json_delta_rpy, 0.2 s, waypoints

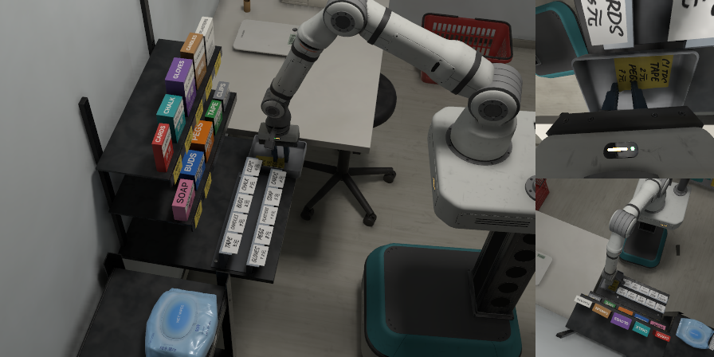R 569 -115 -2, -8 0 -100, 99 -10 -7, 22. Camera 487 1201 1446, 6 -65 -76, -100 -9 0

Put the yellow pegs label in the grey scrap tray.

{"arm": {"position": {"x": 0.0, "y": 0.0, "z": 15.0}, "rotation": {"roll": -0.7, "pitch": -7.4, "yaw": 0.0}}}
